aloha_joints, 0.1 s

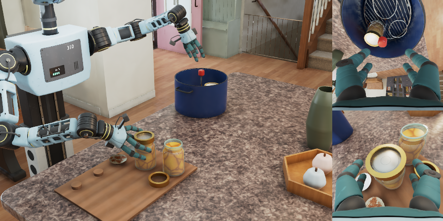R joints 32 27 -36 95 69 -54 67, 563 -18 107, 38 76 -53, 83 -53 -16, 104, tips 18 -60 131, 19 60 131, -19 60 131, -19 -60 131. L joints 117 103 -94 111 -108 97 149, 387 565 269, 29 30 -91, -82 57 -8, 73, tips 19 45 131, 19 -44 131, -19 -44 131, -19 45 131. Torso joints 794. Base. Camera 1426 -877 808, -59 69 -42, 76 64 -2
[2.039, 1.804, -1.640, 1.935, -1.883, 1.693, 2.606, 0.65, 0.019, 0.045, 0.131, 0.019, -0.044, 0.131, -0.019, -0.044, 0.131, -0.019, 0.045, 0.131, 0.550, 0.463, -0.623, 1.651, 1.205, -0.944, 1.162, 0.93, 0.018, -0.060, 0.131, 0.019, 0.060, 0.131, -0.019, 0.060, 0.131, -0.019, -0.060, 0.131, 0.794, 0.000, 0.000, 0.000]

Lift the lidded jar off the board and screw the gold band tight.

[2.039, 1.803, -1.640, 1.935, -1.883, 1.692, 2.606, 0.65, 0.019, 0.045, 0.131, 0.019, -0.044, 0.131, -0.019, -0.044, 0.131, -0.019, 0.045, 0.131, 0.446, 0.403, -0.540, 1.502, 1.518, -0.833, 0.637, 0.92, 0.018, -0.060, 0.131, 0.019, 0.060, 0.131, -0.019, 0.060, 0.132, -0.019, -0.059, 0.132, 0.794, 0.000, 0.000, 0.000]
